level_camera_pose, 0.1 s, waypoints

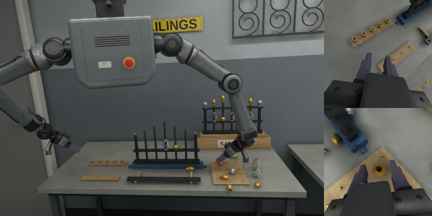R 308 654 1333, -56 71 43, 60 0 80, 51. L -523 530 1310, 56 70 44, 62 0 -79, 29. Base. Camera 1468, -1 24 97, 100 6 0
R577663583444571543560500580051 L369633577556570544562500421029 B500500500

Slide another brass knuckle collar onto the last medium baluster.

R576669584444571543560500580058 L369633577556570544561500421029
